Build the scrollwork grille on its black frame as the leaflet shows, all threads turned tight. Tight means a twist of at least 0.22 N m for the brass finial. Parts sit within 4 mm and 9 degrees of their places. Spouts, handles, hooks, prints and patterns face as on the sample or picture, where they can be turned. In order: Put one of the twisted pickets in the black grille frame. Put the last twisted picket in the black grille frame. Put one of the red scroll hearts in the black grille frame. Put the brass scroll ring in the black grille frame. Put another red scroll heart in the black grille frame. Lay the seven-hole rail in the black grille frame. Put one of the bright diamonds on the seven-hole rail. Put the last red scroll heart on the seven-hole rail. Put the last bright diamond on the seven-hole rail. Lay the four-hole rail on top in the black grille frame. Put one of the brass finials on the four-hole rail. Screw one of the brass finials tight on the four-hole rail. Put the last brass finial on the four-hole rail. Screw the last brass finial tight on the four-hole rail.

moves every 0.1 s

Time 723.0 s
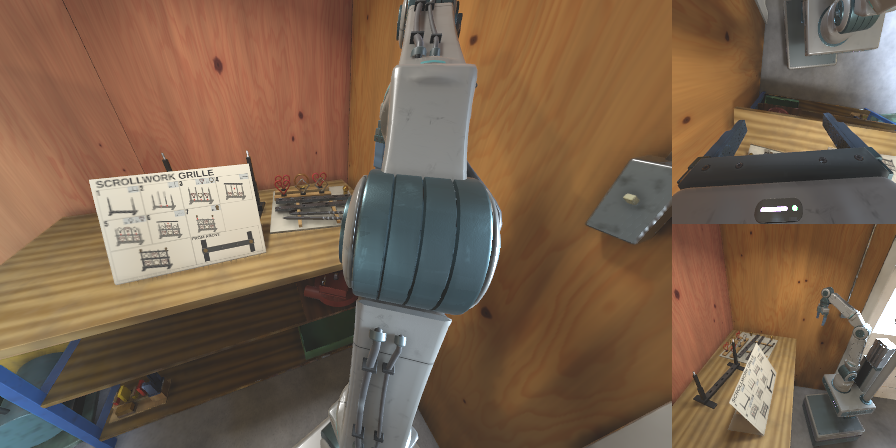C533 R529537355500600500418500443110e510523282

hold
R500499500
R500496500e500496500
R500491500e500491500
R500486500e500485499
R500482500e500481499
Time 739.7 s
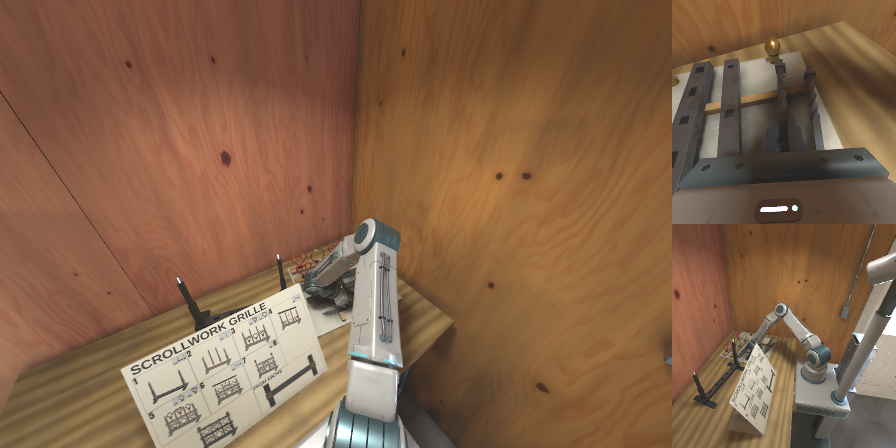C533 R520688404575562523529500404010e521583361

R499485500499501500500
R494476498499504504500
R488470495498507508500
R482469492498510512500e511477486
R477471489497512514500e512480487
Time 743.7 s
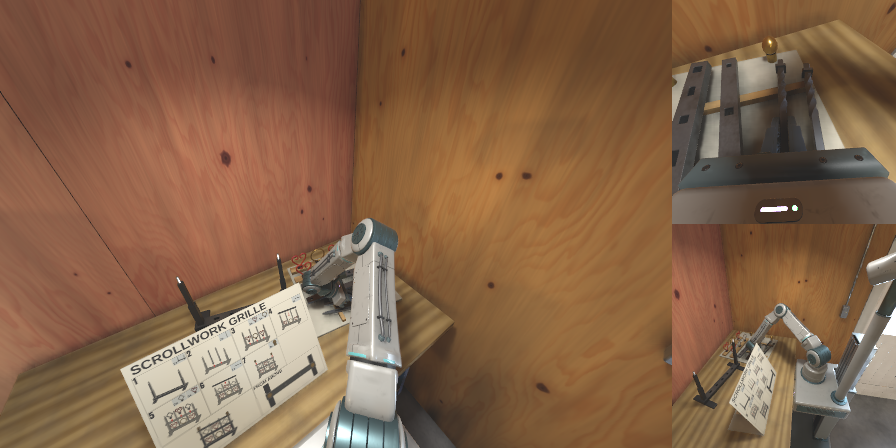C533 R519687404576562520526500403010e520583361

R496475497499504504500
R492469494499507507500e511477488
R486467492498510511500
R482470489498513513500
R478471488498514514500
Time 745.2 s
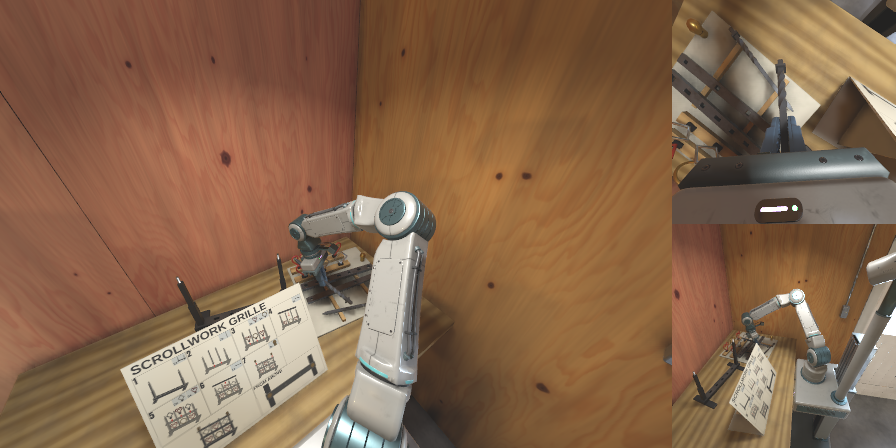C533 R485650389527596491467500406010e530556342

R462480492506515513500
R461481494506515512500
R460482495507514512500
R459483496507514512500
R459485497508514511500e491489490
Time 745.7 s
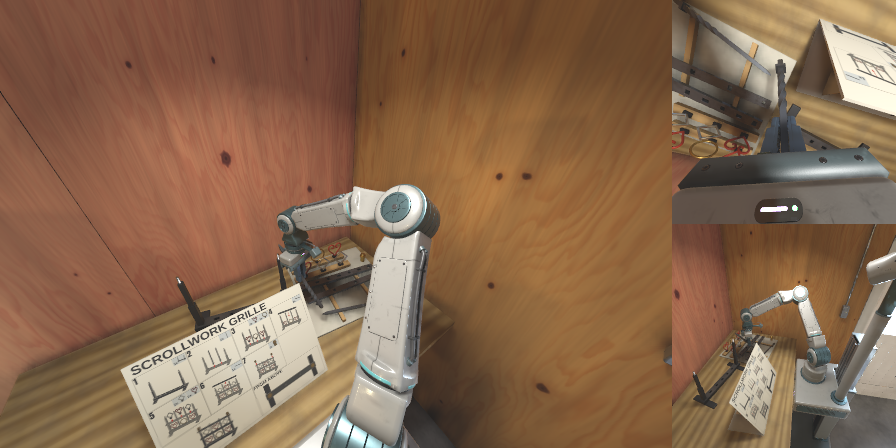C533 R464640386502600499442500418010e528550336

R459487499509514511500e489490492
R459489501510514511500
R460491503510514511500
R461493504510513510500
R462496506511513509500
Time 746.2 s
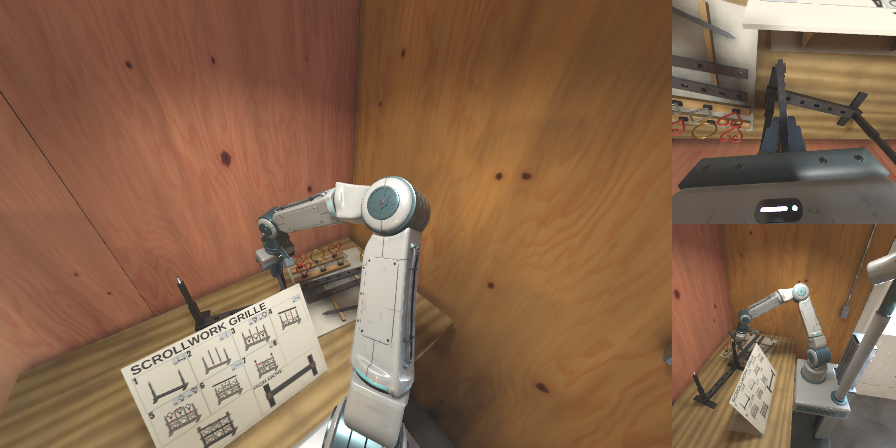C533 R445636386486598516426500433010e520544332

R464499508512513509500
R467502510513513509500e469490490
R469505512514512508500e466492490
R472510513514512508500e460494490
R475514513515512507500e456496491
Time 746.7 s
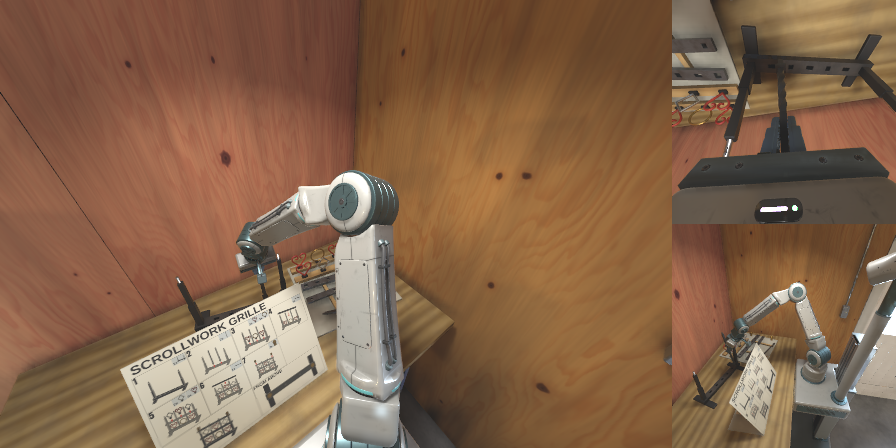C533 R426637392477587543412500453010e504540328

R480522512514511506500
R486529510512508505500
R493528506507505503500
R498521503
R501510501501501500500
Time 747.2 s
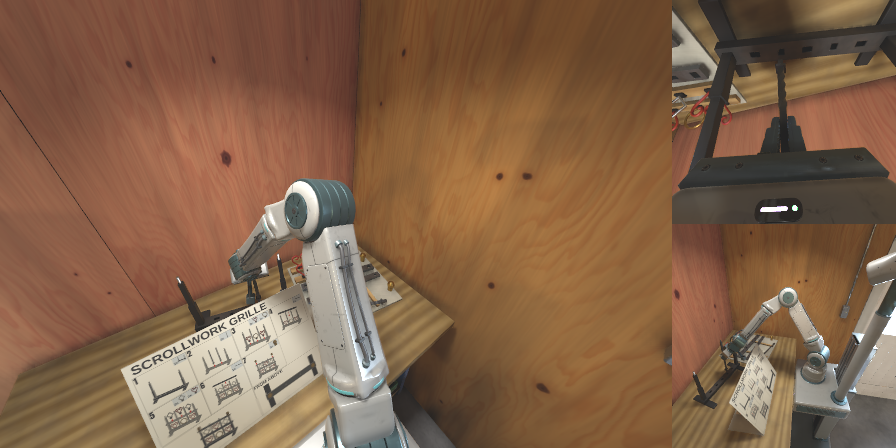C533 R420648396477577559407500464010e489543329

hold
R501500500
hold
hold
hold
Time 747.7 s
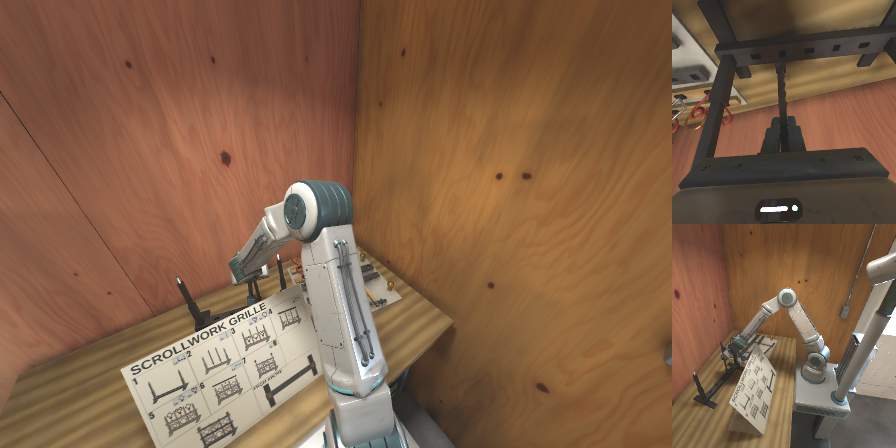C533 R420650396477577559407500464010e488544330

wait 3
R499501498
R498503496
R498504495501499499500
R498504495
R499504497
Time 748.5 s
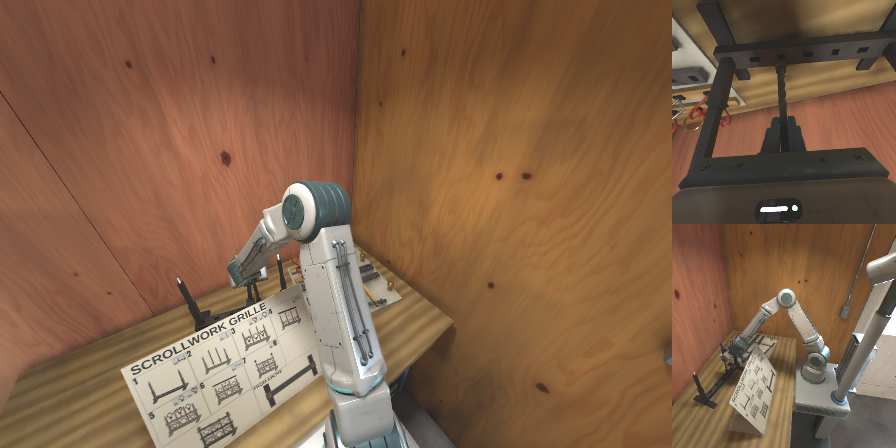C533 R419651395477577560407501463010e487544330

R500505498
R500505500
R500506499
R500507500
R501508499
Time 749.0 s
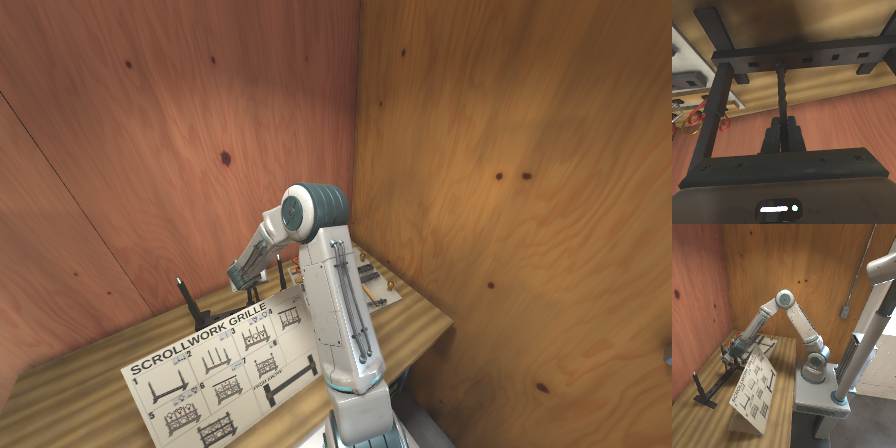C533 R419655394477577560407501463010e486546332

R501508500
R500508499
R500506500
hold
hold
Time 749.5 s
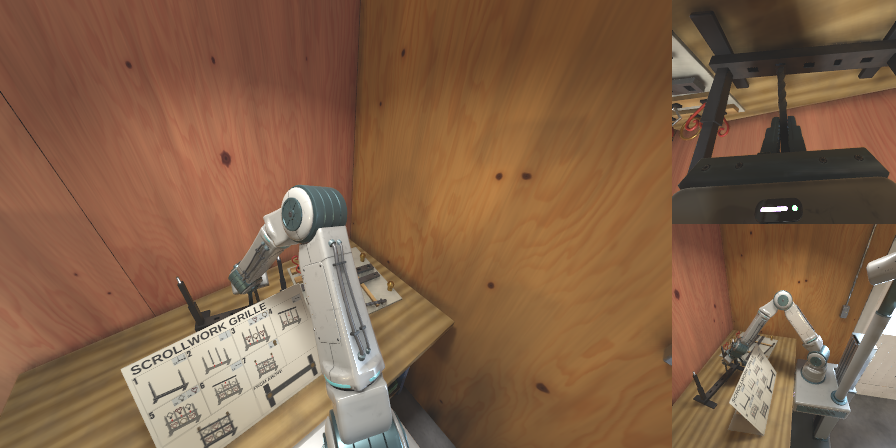C533 R419658394477576560407501463010e486548334

R500501500500500500518
hold
hold
hold
R500498500
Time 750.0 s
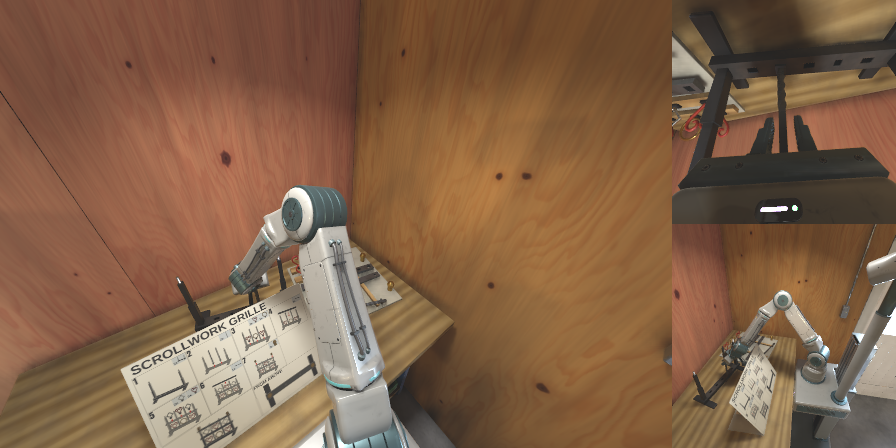C533 R419658394477577560407501463028e486548334

R500493500
R500485499
R501475499
R501468498499500500500
R502467497497498499500
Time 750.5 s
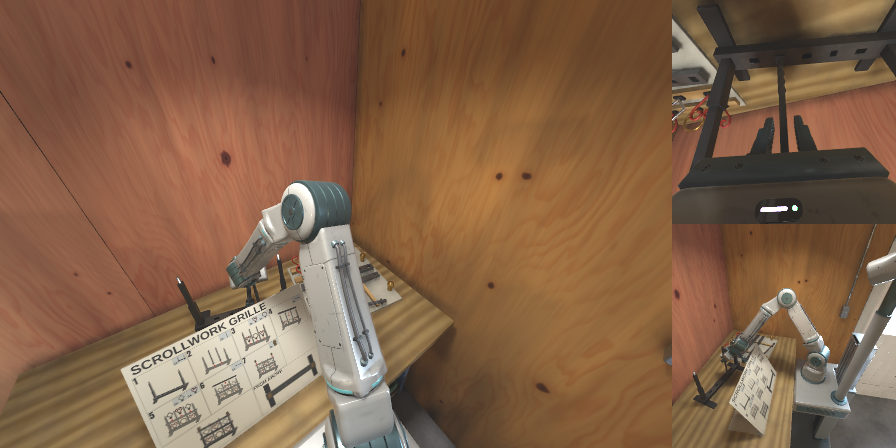C533 R419649394477577560407501464028e488543328

R504471493495494499500
R509482490492490498500
R513492487489487497500
R517499488487485495500
R520502489487485495500
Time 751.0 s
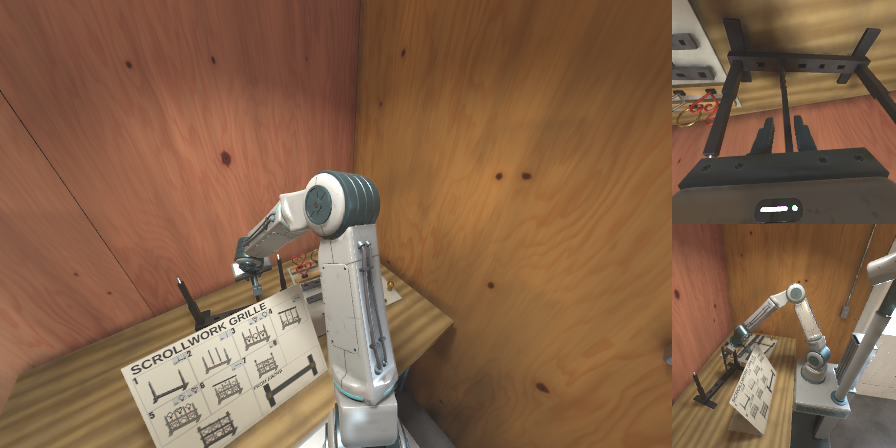C533 R424641389473586543414499448028e500539326

R524503491487485495500e547517525
R526503492487485494500
R529504495487484493500
R530505497487484493500
R532506498488485492500
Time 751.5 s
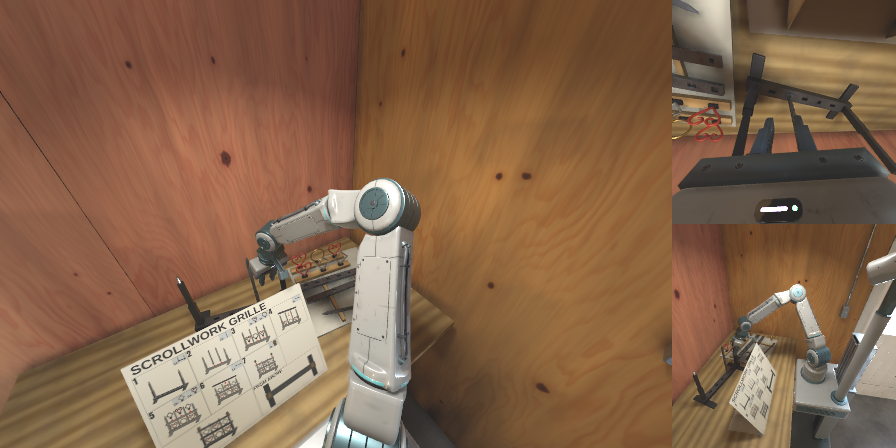C533 R437643385475595516430493429028e521548337

R533507500488485491500
R535507501489485491500
R536508503489485491500
R538509504490485490500e511519513
R538510504491485489500e507518513
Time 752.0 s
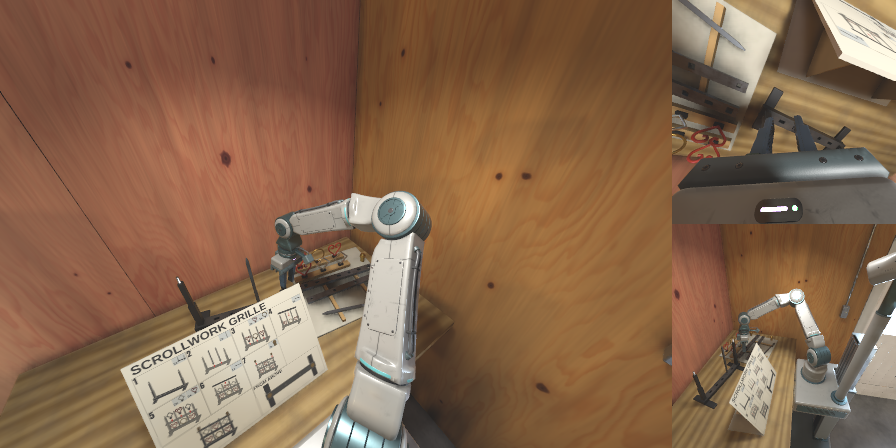C533 R455647386489599492449487415028e529558344

R538510505491485488500
R538510505492485488500
R538511505493485488500
R539513505493485488496
R539513506494485487500e498512509
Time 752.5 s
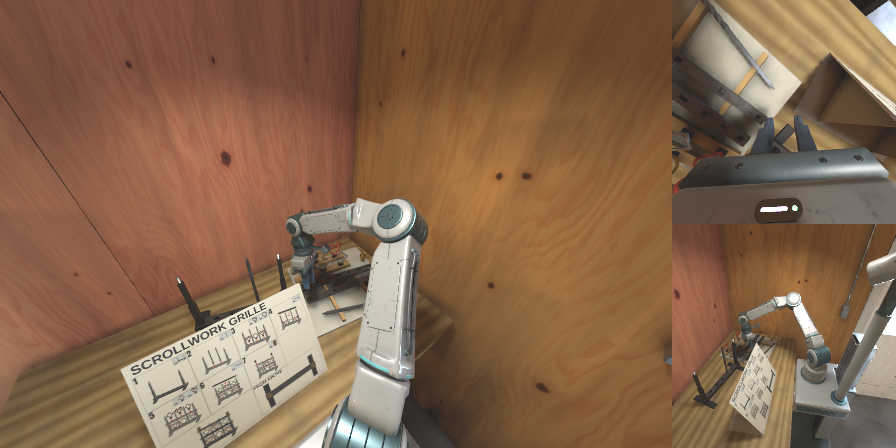C533 R475652388513597478469483406026e530564348

R538514506494485487500
R538514506495485486500
R538514505496485486500
R537515504497485486500
R536517504498485486500e498507505
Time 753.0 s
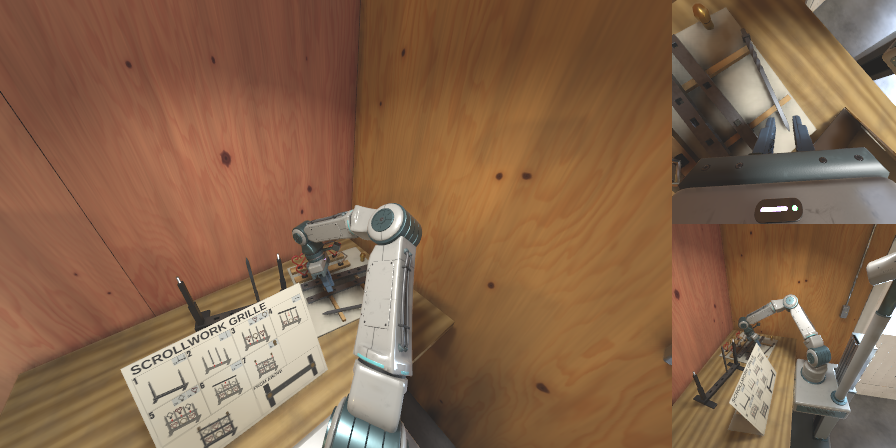C533 R492658391538589476487480403024e528568352

R534518504499484486500e498507505
R533518503500484486500e497507505
R532519502500485486500
R531521501501485486500
R527522500502486487500
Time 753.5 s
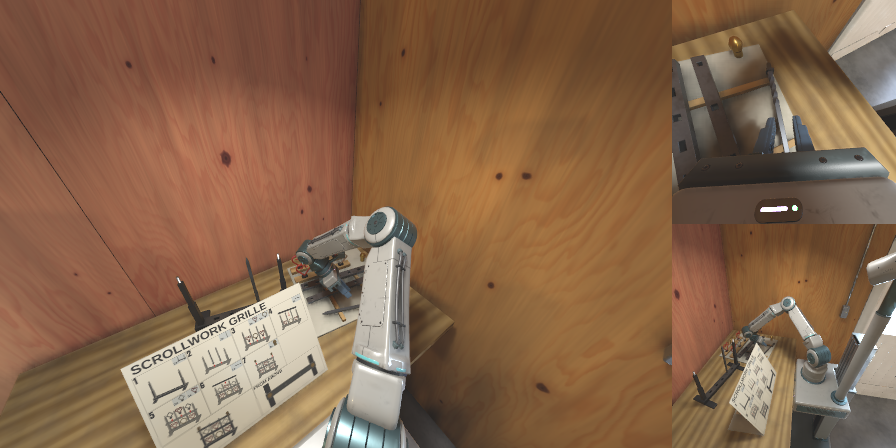C533 R510669392565575490510479403024e527572354

R522521499502487488500
R515517499502490492500
R509512500502493495500
R505506500
hold
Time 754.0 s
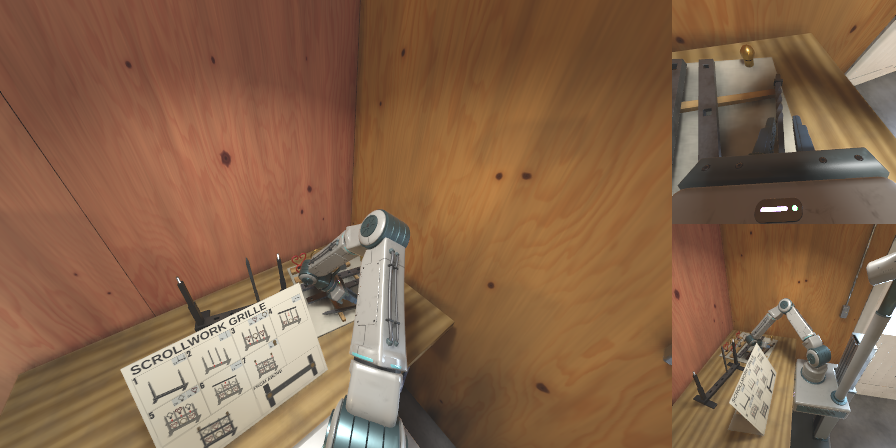C533 R517676392575566503522480405024e524575356

hold
hold
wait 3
R500506499500500499500e501507503
R499513499e500512506
R499520499e499516508
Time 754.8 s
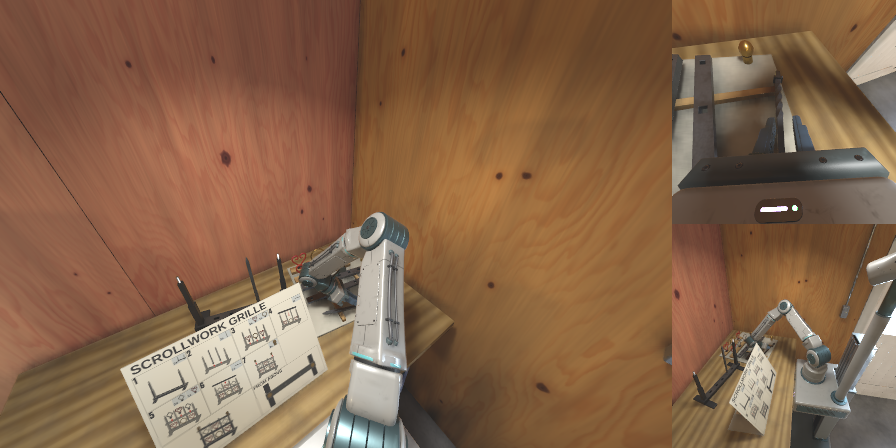C533 R517680392576565503522479405024e525577358

R499521500
R499521500
R499517500
R500510500
hold
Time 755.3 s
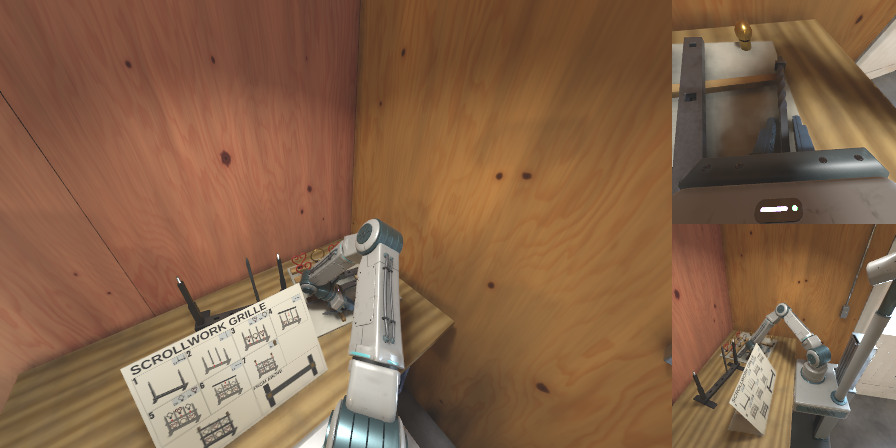C533 R517688392576565503522479405024e523584361

hold
R499500500500500500476
hold
hold
R500500500
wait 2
R500493500
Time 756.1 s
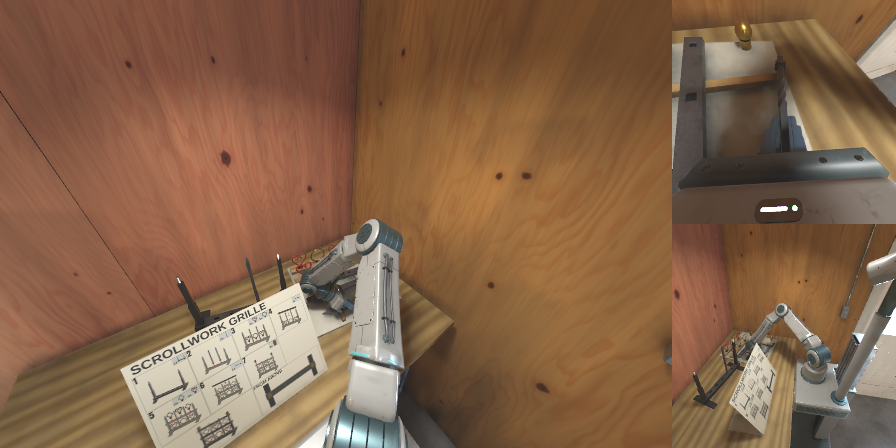C533 R517688392576565503522479405011e523584361

R499485500500501501500
R494474499499503505500e509482490
R487466498498507508500e512478487
R480462498497510512500
R474462498497512514500
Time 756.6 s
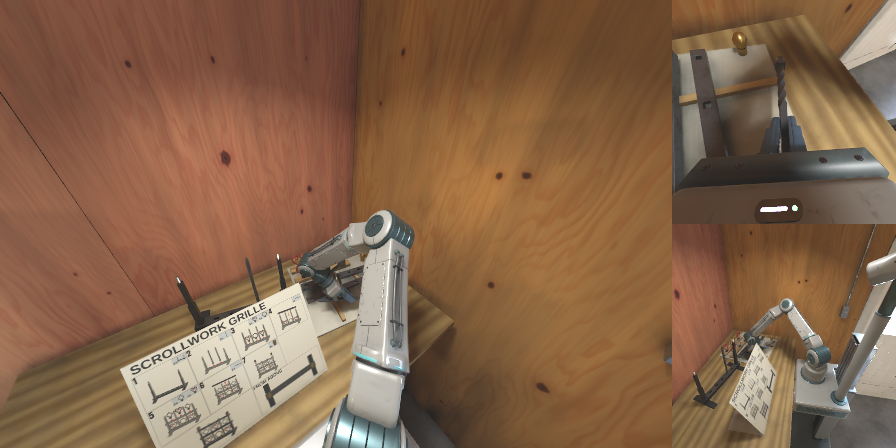C533 R511673391566575494515479403011e527575356

R470463497498512516500
R468463496498512516500e510482487
R466462496499513516500e509484488
R464463496500513516500e507485488
R463463495501513515500e505485488
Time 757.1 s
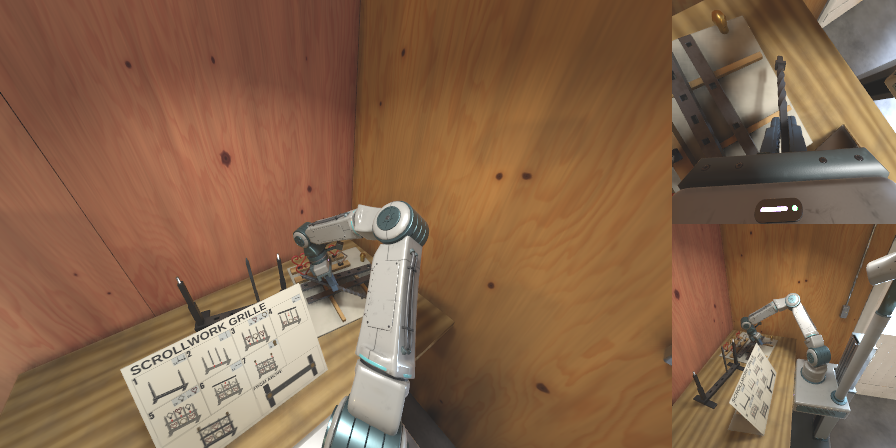C533 R494655389540590481500480402011e531565349

R461463495502513515500
R460463495503514515500
R458464495503514515500
R457464494504514514500e500487488
R456466494505514514500
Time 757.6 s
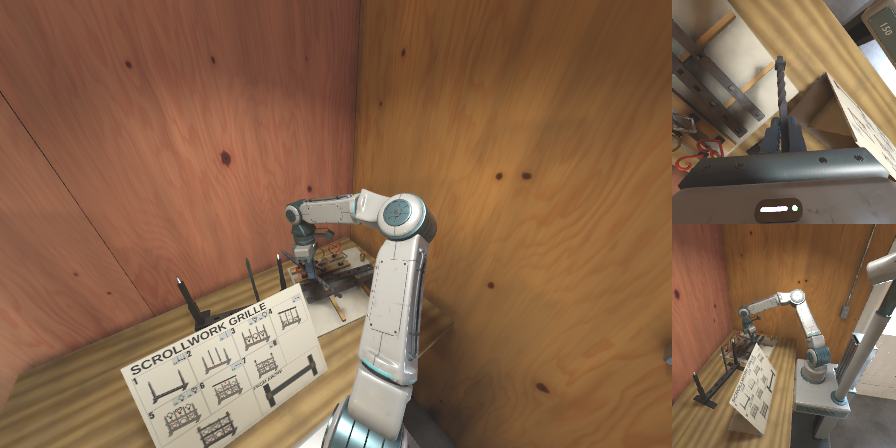C533 R474637386511598481481483403011e532558343

R455467495506515514500
R454468495506515513500
R453470495506515512500
R452472495507515512500e492486489
R452475495508515512500
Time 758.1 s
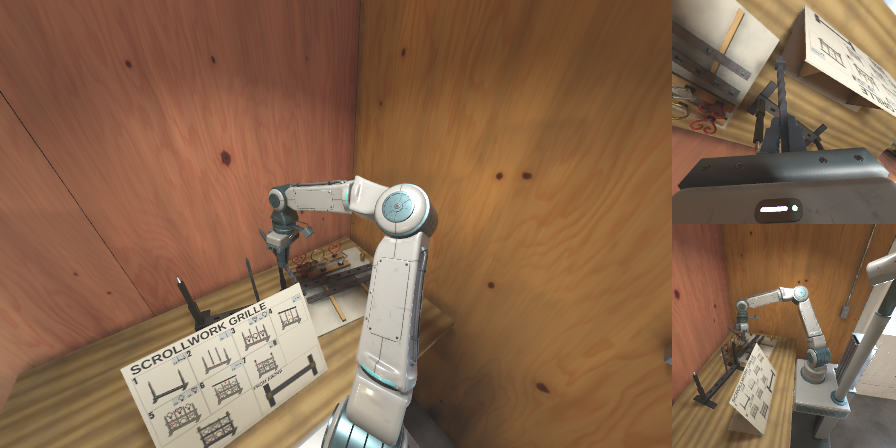C533 R450622384486599493460488409011e529550337

R453478495508515511500
R453482496509515510500
R453486497509515509500
R454490498509516509500
R456495499510516509500e474487487
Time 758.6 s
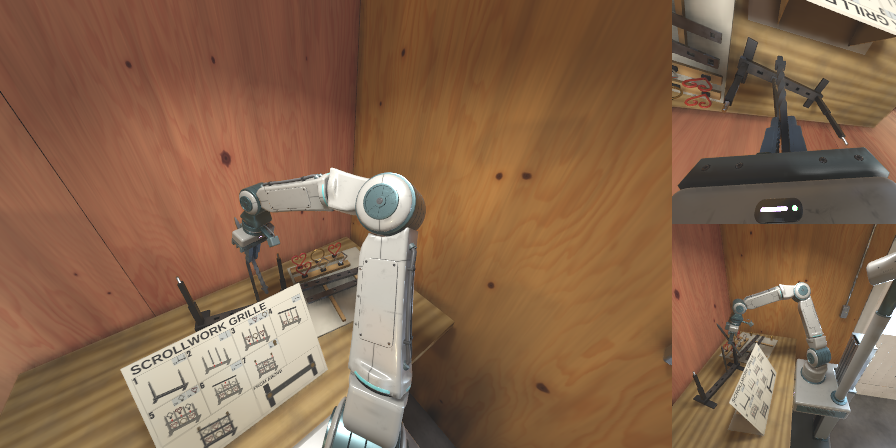C533 R429615383471595512441492420011e519542330

R457500500510516508500
R459505501511516507500
R462511503511517506500
R464516503511517506500
R467523504511516505500
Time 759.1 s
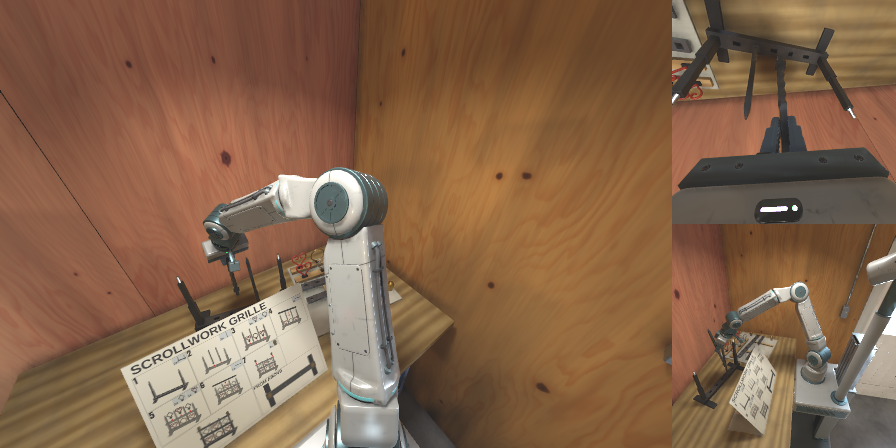C533 R407620384466585540420496441011e501537323

R470529505511516504500e450502492
R473538506511516503500e448509497
R478546506511515503500e447516502
R484550506509512502500e453520506
R491548504507509501500e462522510
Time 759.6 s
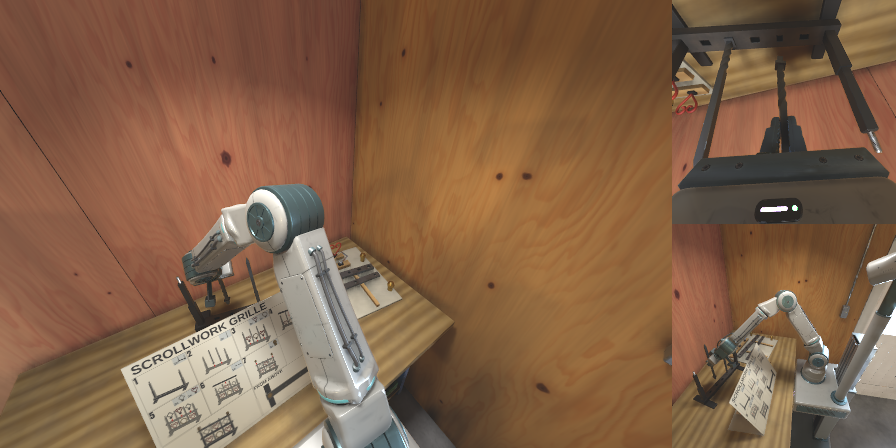C533 R395638386473576560408499460011e476542322

R497537503504505501500
R500525501502502500500
R501511501
R502504500
R501500500501500500500
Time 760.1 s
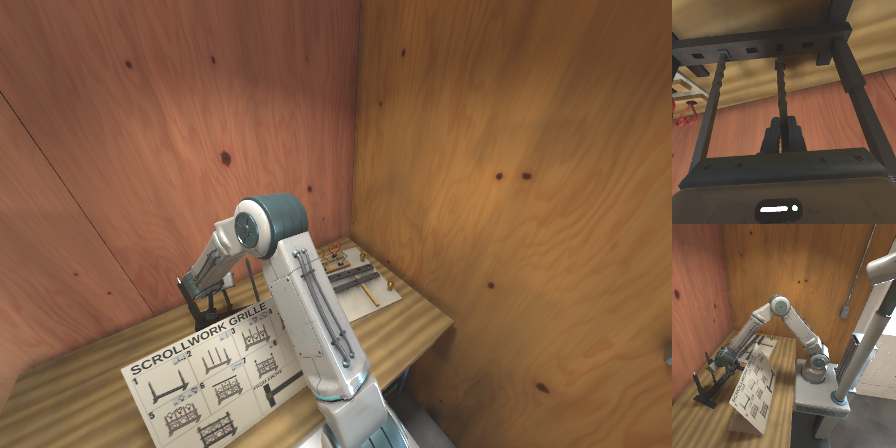C533 R394649387476573564407500464011e469548325

hold
hold
hold
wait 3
R501501497
R501503494
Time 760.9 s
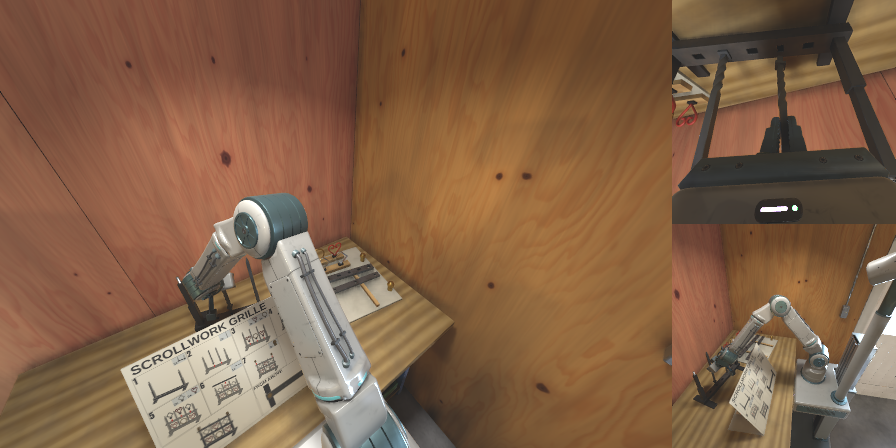C533 R394650386476573564407500464011e469548325

R501504492
R501503493501499499500
R502503495
R501504498
R501505500
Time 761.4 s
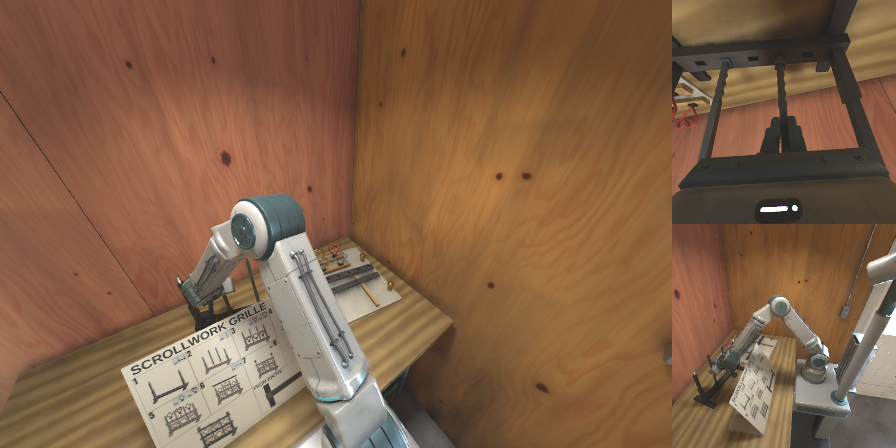C533 R394652384476572564407501463011e468548325

R500506501
R501506500
R501508499
R501511499
R501514500
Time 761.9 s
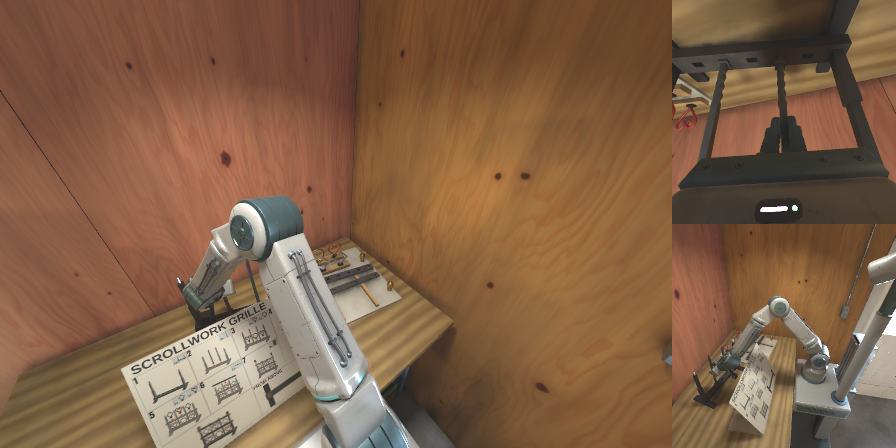C533 R394653384475571566407501463011e466549326

R501515501
hold
hold
R500510501
R500504500
R500499500497498499500
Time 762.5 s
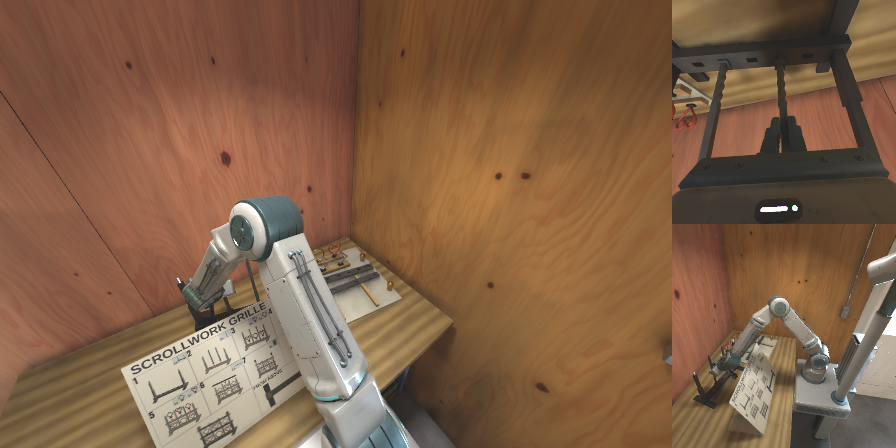C533 R394653384475571565407501463011e467549325

R501495500498494500500
R500493500499489500500
R500494500500487501500
R500497501500488501500
R500498501500492500500
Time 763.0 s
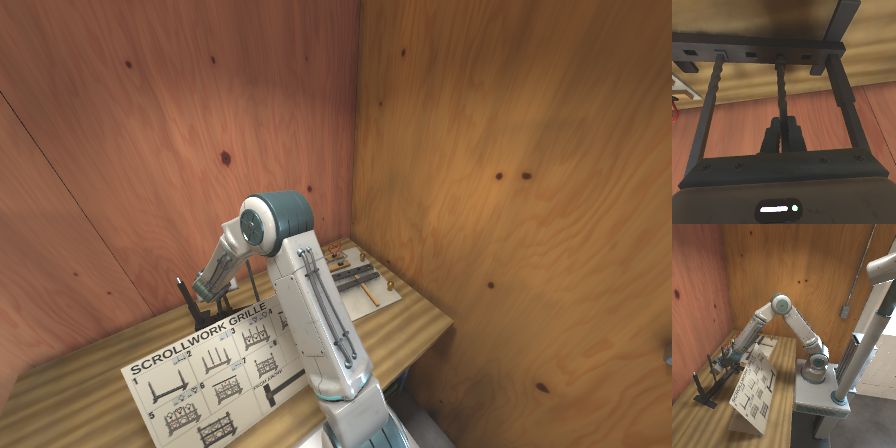C533 R394651384464572559414500448011e472546326

R500500500500496500500
R500503499
R500505500
R500505500
R500507500
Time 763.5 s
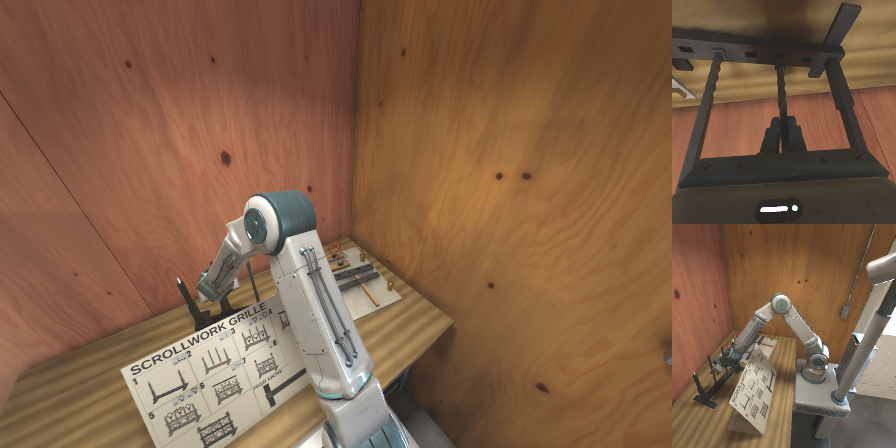C533 R394653384462572558416500445011e472547327

R501508499
R501509500
R501508500
R500506500
hold
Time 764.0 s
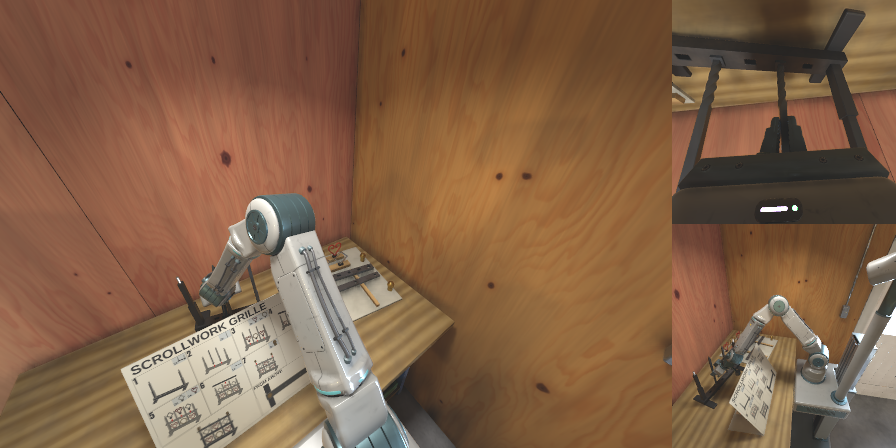C533 R394657384462572558416500445011e472550330

hold
R500500500500500500517
hold
hold
hold
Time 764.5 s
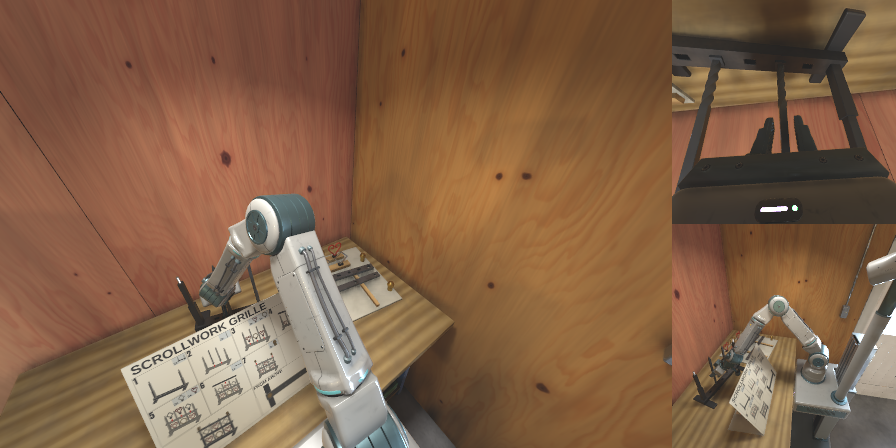C533 R394657384462572558416500445028e471550330

R501499500
R501494500
R501486499
R500475499
R501467498
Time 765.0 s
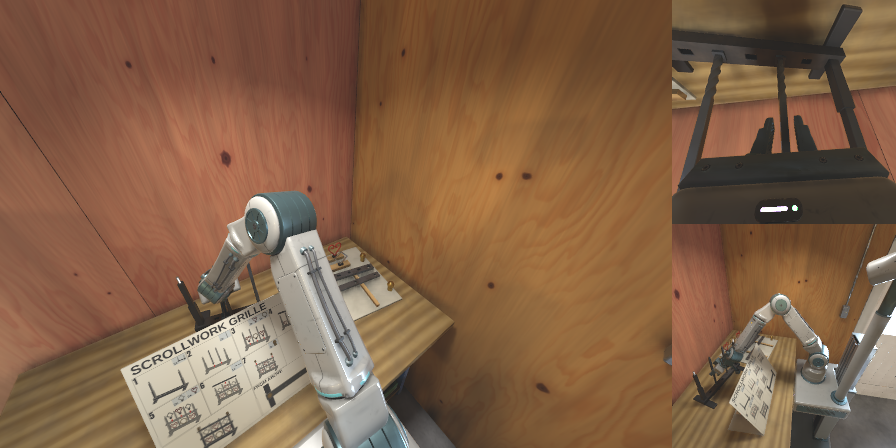C533 R394652384462572558416500445028e473547326

R502461497499498500500
R505461493497495498500
R512467490495490496500
R519476487493486495500e539487498
R527487487493483494500e549494512
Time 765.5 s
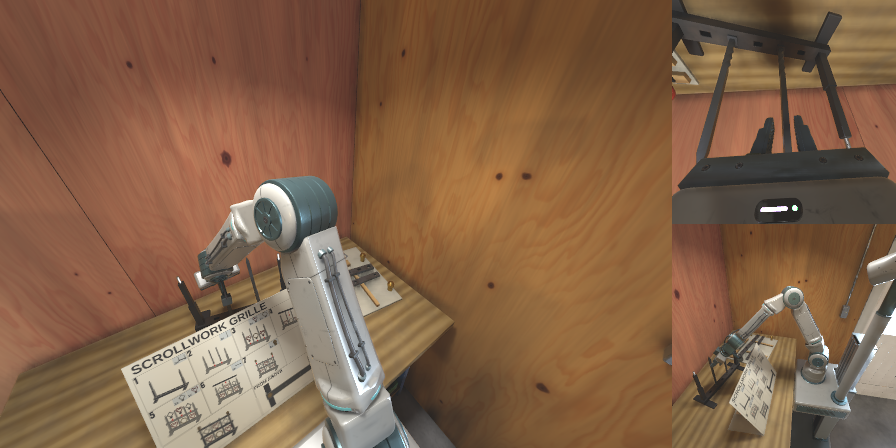C533 R399635380460577549423501436028e484537318

R533494488492482493500
R537500490493482492500
R541504493493482492500
R546506499494481492500
R550508504494481492500
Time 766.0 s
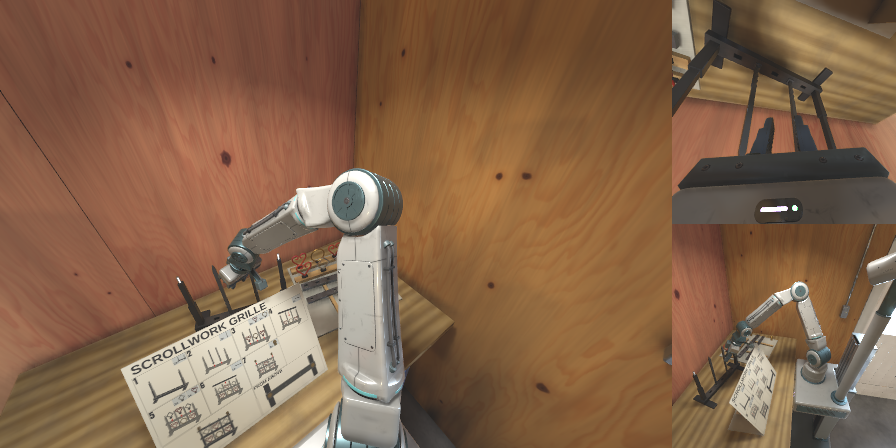C533 R415635376459586529443501418028e510540327

R553509510495481491500
R554511515495482491500
R553511522496482491500e546532522
R552512528497482492500
R548513534498482492500
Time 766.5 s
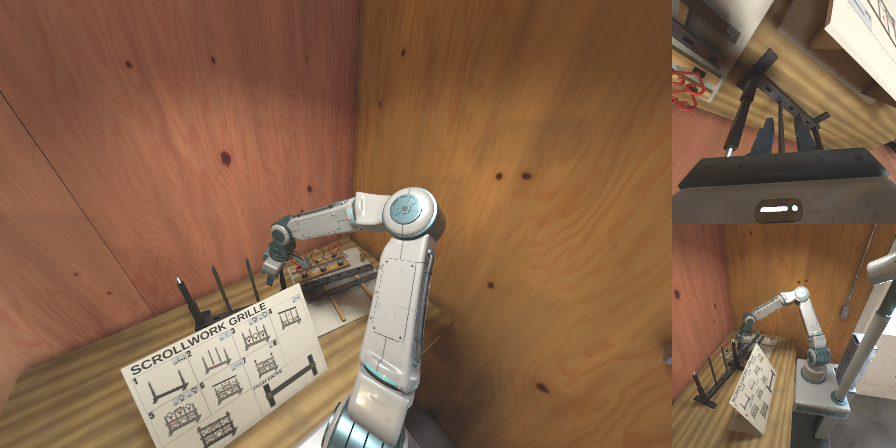C533 R444640385468594508475500403028e534554338

R544514538499483493504
R538515543500483493500
R533516547500482493500e504534524
R525517550501481493500e493537528
R518519553501481493500e484537529
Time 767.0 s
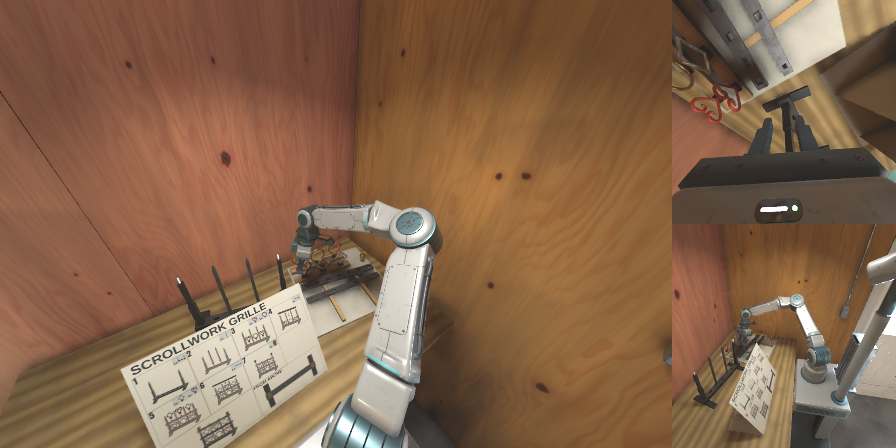C533 R463648406478598498505500400032e539571349

R509520553502481493500e472536530
R501521552503481493500e464536529
R493522547503481493500e458535525
R488522540503483494500e456532521
R487519528503487495500e464525514
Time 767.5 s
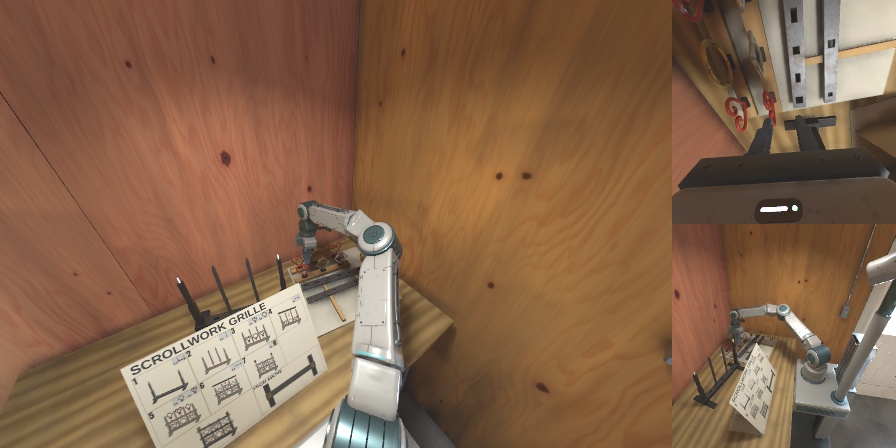C533 R464658430490599495536499407032e522589363

R490514517503491497500
R495507508
hold
hold
R499499500
hold
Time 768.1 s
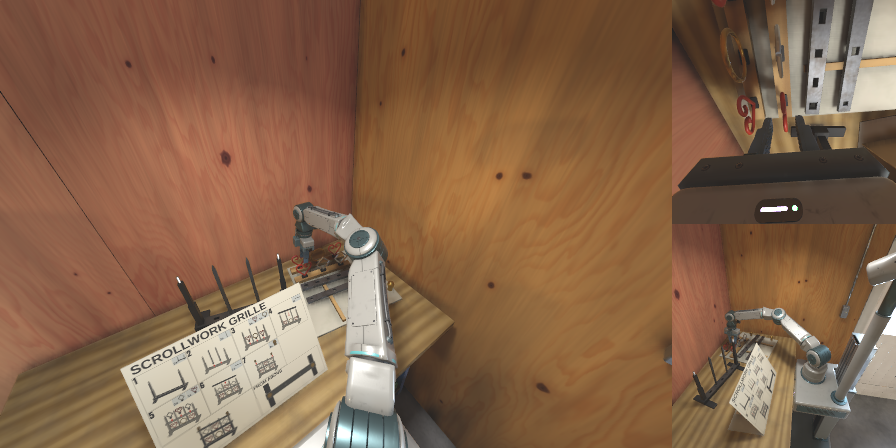C533 R462662434493600497544500410032e516593365

hold
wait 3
R499505500
R499510499
R498516499500499500500
R498518499
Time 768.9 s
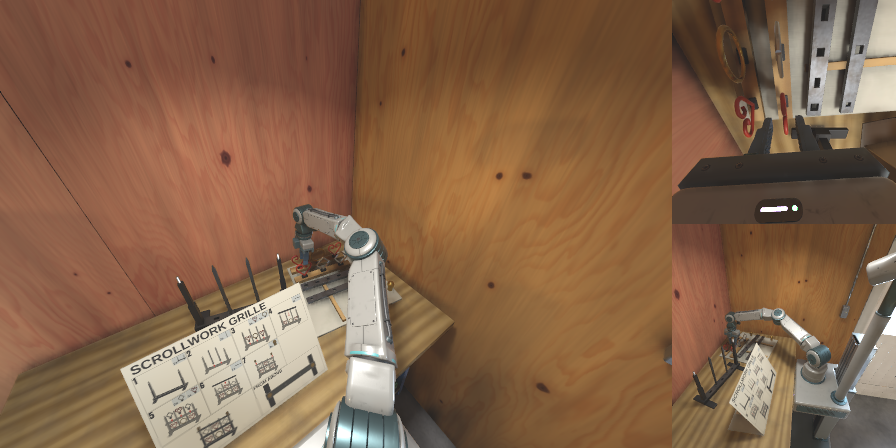C533 R461665434493600497544500410032e516594365

R498518499
R499515499
R499508499
hold
hold
